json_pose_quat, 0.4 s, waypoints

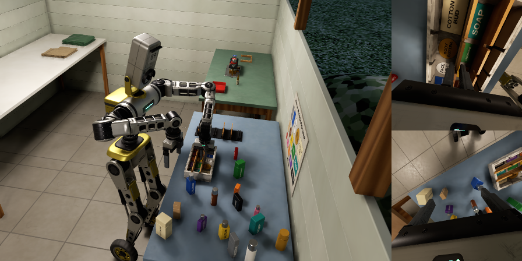R 390 -250 275, 0 0 -100, 0 100 0, 110. L 418 84 54, 0 0 -100, -97 -25 0, 13. Base. Camera 924 -1293 1189, -32 78 -54, 91 41 5
{"right": {"position": [0.390, -0.250, 0.275], "rotation": [0.000, 0.000, -1.000, -0.001], "gripper": 0.110}, "left": {"position": [0.418, 0.084, 0.054], "rotation": [0.001, 0.791, -0.612, -0.001], "gripper": 0.013}, "base": [0.000, 0.000, 0.000]}

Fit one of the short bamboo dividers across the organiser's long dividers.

{"left": {"position": [0.415, 0.110, 0.092], "rotation": [0.001, 0.791, -0.612, 0.000], "gripper": 0.021}}
